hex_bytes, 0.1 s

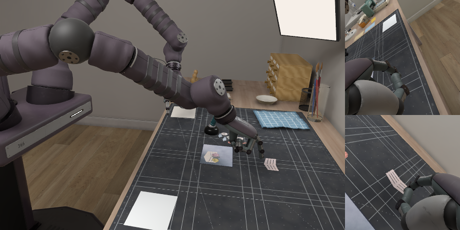R 210 463 810, 0 100 0, 99 0 11, 0, tips 33 82 100, 22 121 137, 5 20 79, -9 29 61, -22 31 56. L -5 434 1190, 0 100 0, -2 0 100, 0, tips 32 -82 99, 22 -121 137, 5 -32 67, -9 -30 61, -22 -31 56. Camera 509, 1 37 93, 100 -2 0

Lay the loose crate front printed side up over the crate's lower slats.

805814802800800800FFF8008008008008008008008157F2800800800800800800800800800800800800FFF800800800800800800800800800800800800800800800
